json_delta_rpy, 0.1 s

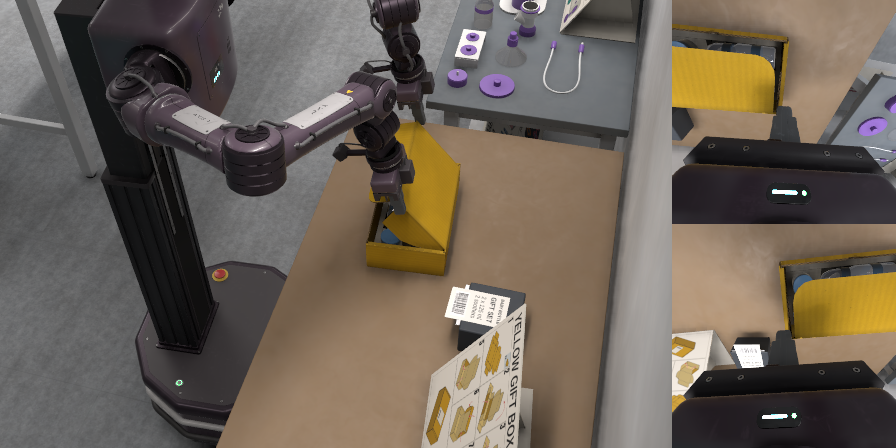R 513 -135 198, 20 -1 -98, 0 100 -1, 0. L 515 130 199, 20 2 -98, 0 100 2, 0. Base. Camera 702 -1285 1456, -18 64 -74, 98 21 -6

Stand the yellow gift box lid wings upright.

{"right": {"position": {"x": 12.6, "y": 0.3, "z": 5.4}, "rotation": {"roll": 0.8, "pitch": 0.4, "yaw": 0.2}}, "left": {"position": {"x": 13.3, "y": 0.4, "z": 4.3}, "rotation": {"roll": -0.2, "pitch": 0.6, "yaw": -0.1}}}
